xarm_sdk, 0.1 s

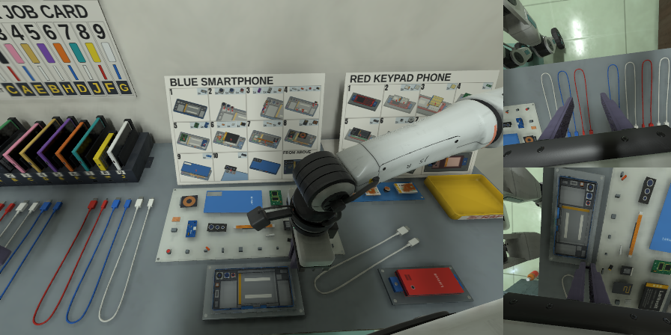R 303 -159 42, 0 -1 -100, 98 -22 1, 9. L 397 365 166, 0 0 -100, 20 98 0, 60. Base. Camera 147 -21 520, 66 -18 -73, -26 -97 0
right.set_servo_cartesian([303.2, -159.4, 41.6, 179.7, 0.7, 77.4])
right.set_gripper_position(60)
left.set_servo_cartesian([396.7, 364.6, 165.6, -180.0, -0.1, 168.6])
left.set_gripper_position(395)
base.move(0.0, 0.0, 0.0)

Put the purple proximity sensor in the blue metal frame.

right.set_servo_cartesian([295.1, -112.5, 42.4, 179.8, 0.3, 77.5])
right.set_gripper_position(43)
left.set_servo_cartesian([396.8, 364.4, 165.4, -179.9, -0.1, 168.6])
